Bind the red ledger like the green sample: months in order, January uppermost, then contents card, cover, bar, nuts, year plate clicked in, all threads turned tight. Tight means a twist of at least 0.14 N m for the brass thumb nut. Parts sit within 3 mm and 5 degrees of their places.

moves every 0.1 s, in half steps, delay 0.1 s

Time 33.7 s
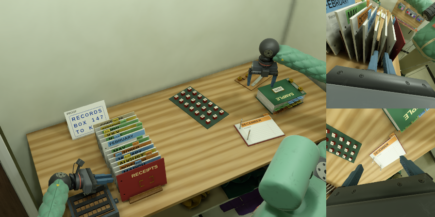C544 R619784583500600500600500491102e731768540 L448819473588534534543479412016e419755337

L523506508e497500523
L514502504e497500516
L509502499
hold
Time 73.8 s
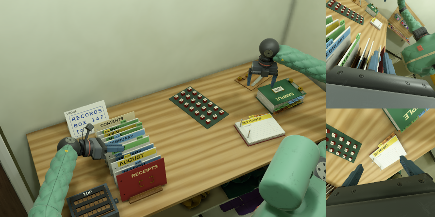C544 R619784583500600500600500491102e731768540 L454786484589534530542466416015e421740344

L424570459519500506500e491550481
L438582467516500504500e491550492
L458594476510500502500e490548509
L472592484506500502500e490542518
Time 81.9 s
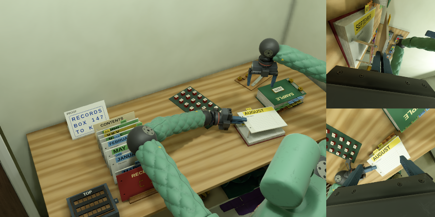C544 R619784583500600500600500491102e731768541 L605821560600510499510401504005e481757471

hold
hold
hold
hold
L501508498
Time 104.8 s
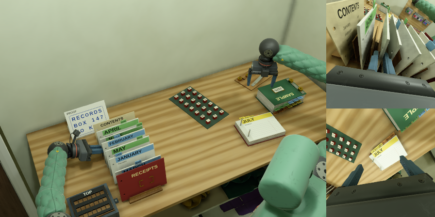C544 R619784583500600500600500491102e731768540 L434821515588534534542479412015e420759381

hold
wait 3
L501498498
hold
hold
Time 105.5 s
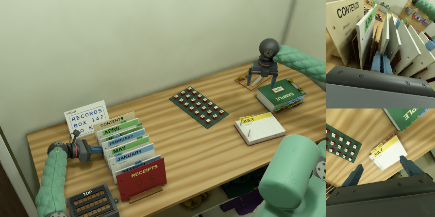C544 R619784583500600500600500491102e731768540 L434821515588534534542479412005e420760381

L500474500
L498446504
L494414508e507468514
L493394512e509460519
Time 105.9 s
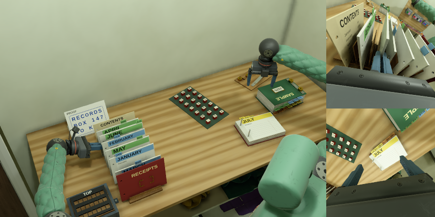C544 R619784583500600500600500491102e732768540 L434812516588534534542479412005e420755380

L492382514e511458520
L491384516e511464524
L491384516e512464527
L496388516e514462528
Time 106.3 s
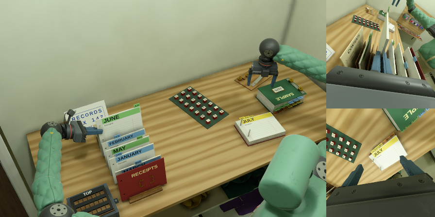C544 R619784583500600500600500491102e732768540 L432787520588534534542479412005e422745382

L512412514497500497500e514470528
L535438515493500495500e512480529
L566470517487500495500e511484531
L590490519482500492500e512482533
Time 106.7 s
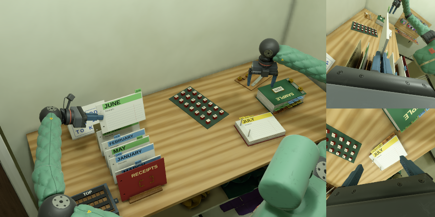C544 R619784583500600500600500491102e731768540 L439774524588534532542474413005e425737385

L607502519478500491500e514484539
L611502519478500491500e514486543
L613506520475500492500e516488548
L611508519476500490500e517490553
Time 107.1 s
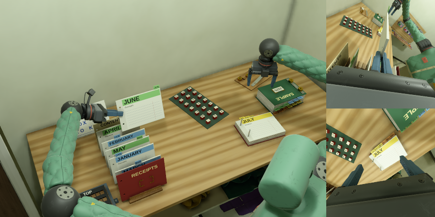C544 R619784583500600500600500491102e731768540 L462775529590534526540457419005e427732390

L613512520476502490500e520492556
L612514522478502491500e521496559
L612518522477500492500e523498564
L609520520477500492500e523502564
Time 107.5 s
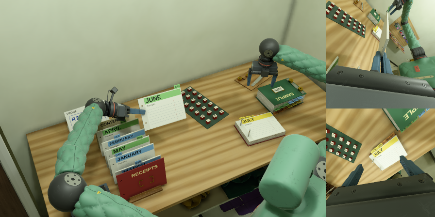C544 R619784583500600500600500491102e731768540 L486780534593532520536441428005e431729400

L605524519478500491500e524506567
L605528519478500491500e526512572
L609532520478500491500e529514575
L604532520478500491500e529520575
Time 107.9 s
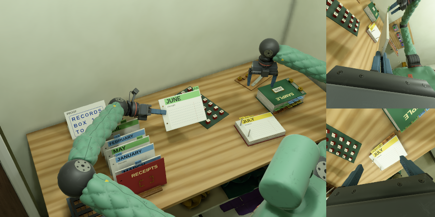C544 R619784583500600500600500491102e731768540 L509786539594530515532427439005e437728411

L606536517478502491500e532522579
L603536518478500491500
L605536519477500492500
L605536519479500493500e542530581
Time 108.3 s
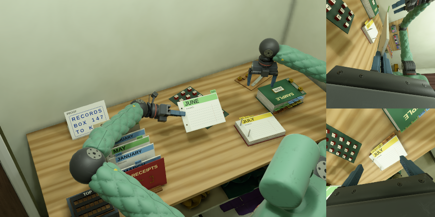C544 R619784583500600500600500491102e731768540 L531794544596526510527416453005e443732425

L604536520480500491500e545532582
L607538519478500491500e549536584
L604536520478500491500
L607536519478500491500
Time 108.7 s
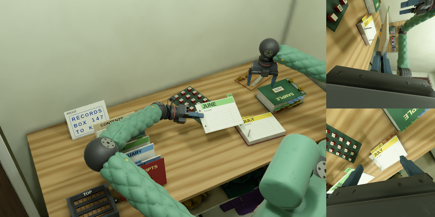C544 R619784583500600500600500491102e731768541 L553803548597522505522408467005e452737440

L604536520478500491500e556544578
L606536521478500491500
L607534519479500493500
L602534520479500493500
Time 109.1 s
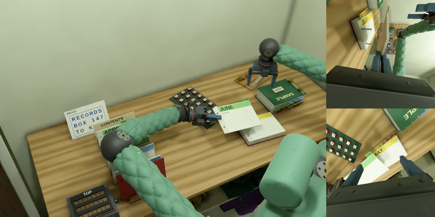C544 R619784583500600500600500491102e731768541 L576811553599517502517403483005e463745455

L604534520478500491500e572550572
L601532519478500491500e573550568
L587526515482500492500
L564520512487500495500
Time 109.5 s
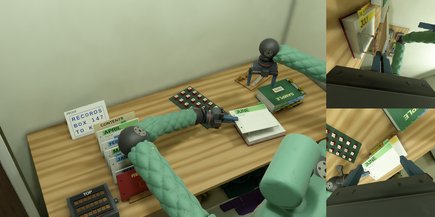C544 R619784583500600500600500491102e731768541 L597819558599511499511401498005e476753467

L543512507491500496500
L527504503494500498500
L515502500
L509500499499500497500
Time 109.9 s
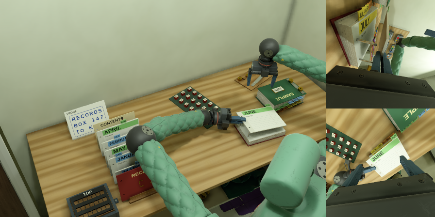C544 R619784583500600500600500491102e731768541 L604821560599510499510401503005e480757470

hold
L501496498
hold
hold
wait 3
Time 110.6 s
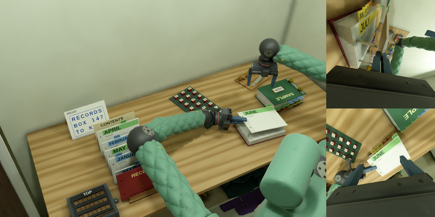C544 R619784583500600500600500491102e731768541 L604821560600509499509401504005e481758471

hold
hold
L502494496
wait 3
L499508497
L499518497
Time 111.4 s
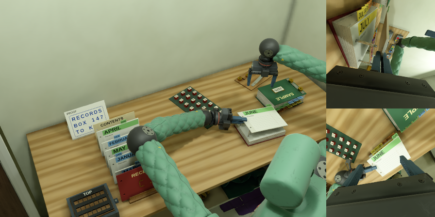C544 R619784583500600500600500491102e731768541 L605822560600509499509401504005e481758471

L501520498e518524514
L503514499e517516512
L503512497e515518511
L502510496e511522509
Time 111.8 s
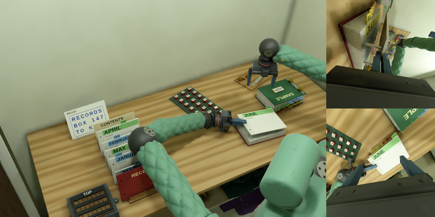C544 R619784583500600500600500491102e731768541 L605826560600509499509401504005e482760472

Le511520509
hold
hold
hold
L500506496
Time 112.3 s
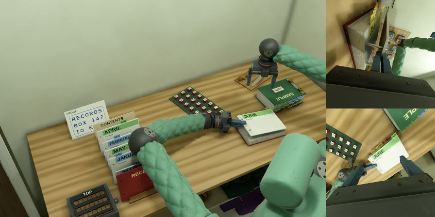C544 R619784583500600500600500491102e731768541 L605827560600509499509401504005e482761472

L500514496501500498500
L499516497
L499512497501500498511
L499508497
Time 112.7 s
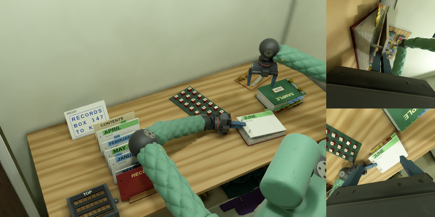C544 R619784583500600500600500491102e731768541 L605831560600509499509400503005e482764472

hold
hold
hold
hold
L478494491
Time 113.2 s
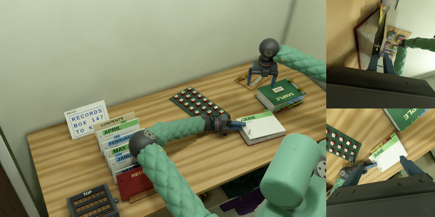C544 R619784583500600500600500491102e731768541 L605831560600508499508400503016e482765472

L456492481
L444486478
L451478477502500501500e477486484
L448460478506500502500e474466478
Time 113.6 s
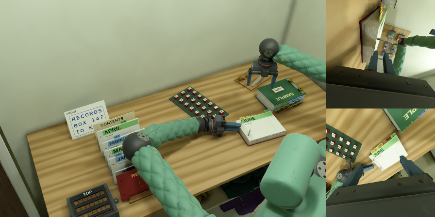C544 R619784583500600500600500491102e731768541 L595829556600508499508400503016e474762467

L447444475512502503500e471456472
L434436472516500504500e460452461
L419434466519500506500
L410436462521500507500
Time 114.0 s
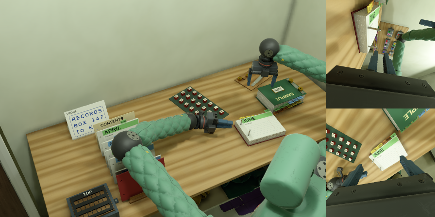C544 R619784583500600500600500491102e731768541 L581817551599512500512401493016e464750457

L408440461521500507500e451456442
L408446461520500509500e457454443
L405448462520500509500e457458438
L404450459521500507500e458466436
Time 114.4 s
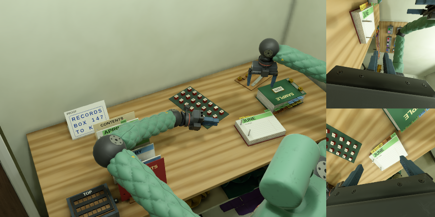C544 R619784583500600500600500491102e731768541 L561806543598517503518404478016e452739441

L406454460521502507500
L401454458523502508500
L400456460523500508500e461478429
L402458459523500508500e466478431
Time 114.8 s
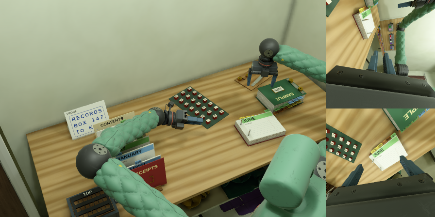C544 R619784583500600500600500491102e731768541 L540797535597522506523410462016e442732424

L402460459522500509500e468482432
L400462460522500509500e469488430
L396464458523500508500e471494431
L398468459523500508500e472500434
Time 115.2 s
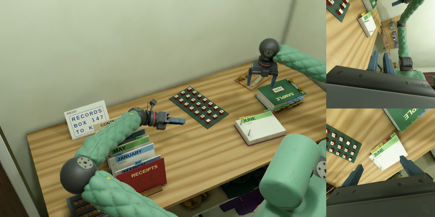C544 R619784583500600500600500491102e731768540 L519789527596526511528419448016e435728407

L398468459523500508500e474502434
L398472459523500508500e476506438
L401476458523500508500e478510439
L398478459524500510500e479514441
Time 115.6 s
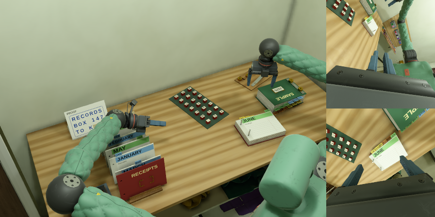C544 R619784583500600500600500491102e731768540 L497784519594529516533431436016e429727390

L396480458524500510500e481516442
L394486457523500508500e481522446
L394490457523500508500e483524449
L394496457525500508500e485526454
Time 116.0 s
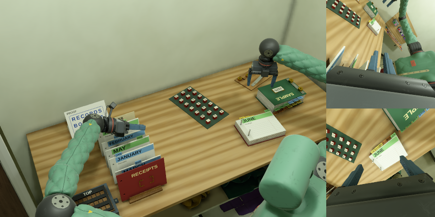C544 R619784583500600500600500491102e731768540 L474781510592532522537445425016e425730375

L397504456525500508500e485532459
L394514457523500508500e486538461
L398522459523500508500e487540470
L402536460522500509500e487544475
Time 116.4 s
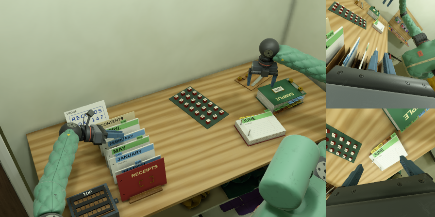C544 R619784583500600500600500491102e731768540 L452784502590533528540461417016e422737364

L409548463520500509500e487550479
L421566466517500505500e489552491
L436580473516500504500e488556502
L452592480511500505500e490556509
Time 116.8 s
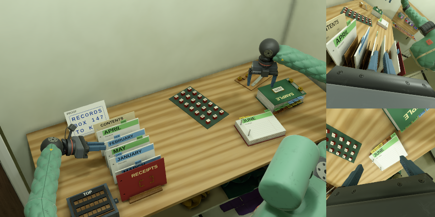C544 R619784583500600500600500491102e731768540 L435798495589533532542475413016e419747358

L467594486507498503500e491554516
L482576490504500502500e495538522
L491556492
L495526496502500501500
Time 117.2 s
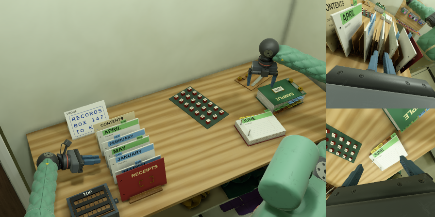C544 R619784583500600500600500491102e731768540 L430815493588533534542479412016e418755360

L499506497
hold
L502498496
hold
hold
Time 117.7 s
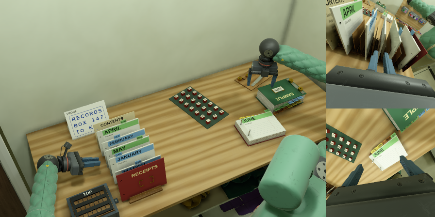C544 R619784583500600500600500491102e731768540 L430816493588533534542479412016e418756359

hold
L519504506
L538510514
L549516517
L546514515e500508526
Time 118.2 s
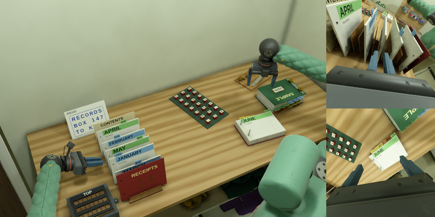C544 R619784583500600500600500491102e732768540 L435818495588533534542479412016e418757361

L537510511e501504524
L524504506e500504520
L514504502e500504520
Le500506515
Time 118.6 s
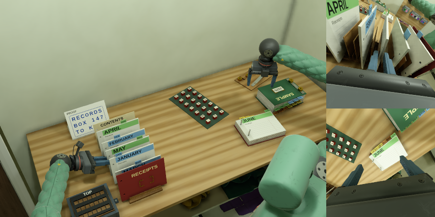C544 R619784583500600500600500491102e731768540 L442820498588533534542479412016e418756363

L501498498
L501498498
hold
L501498498500500500484
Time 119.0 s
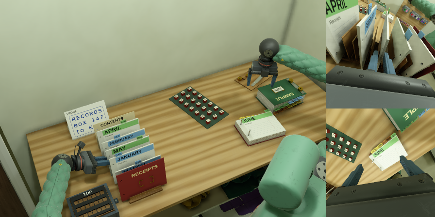C544 R619784583500600500600500491102e731768540 L442821498588533534542479412016e418757363

hold
hold
hold
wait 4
L498474499
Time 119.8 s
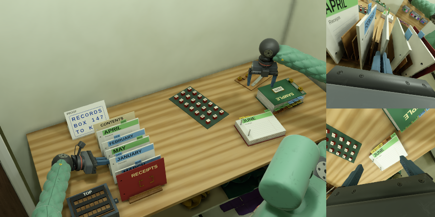C544 R619784583500600500600500491102e731768540 L443821498588533534542479412005e418757363

L497446503
L494414508e505470509
L493398510e507460514
L492384514e508456517
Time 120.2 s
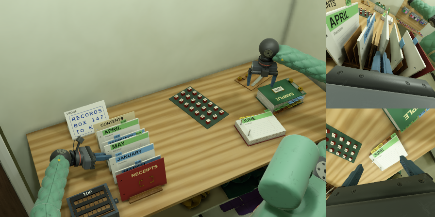C544 R619784583500600500600500491102e732768540 L441809500588534534542479412005e419750362

L493382517e509458519
L493386517e510462524
L495390517e510464524
L508410517497500497500e509468530
